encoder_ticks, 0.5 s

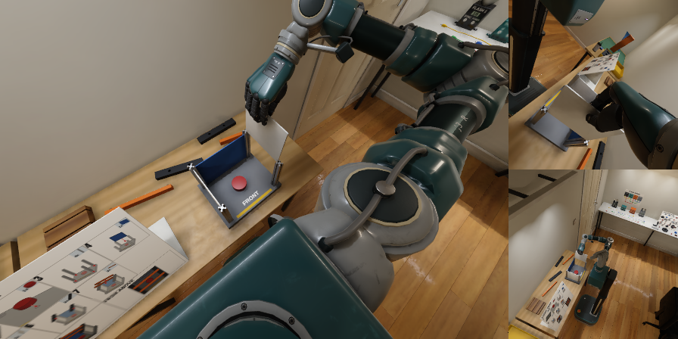R joints 77 90 -67 117 134 -83 -73, 343 -261 328, 3 11 -99, -18 98 10, 0, tips 15 39 124, 21 53 126, 5 52 126, -13 51 121, -28 50 109. Torso joints 740. Base. Head -37 62. Camera 103 -44 661, 37 -28 -89, -60 -80 0
2919,3074,1290,3383,3577,1106,1216,0,15,39,124,21,53,126,5,52,126,-13,51,121,-28,50,109,740,0,0,2048,1624,2758

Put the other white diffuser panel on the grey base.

2909,3053,1282,3363,3571,1095,1225,0,15,56,118,20,43,122,4,48,124,-13,51,121,-27,50,109,740,0,0,2048,1625,2758
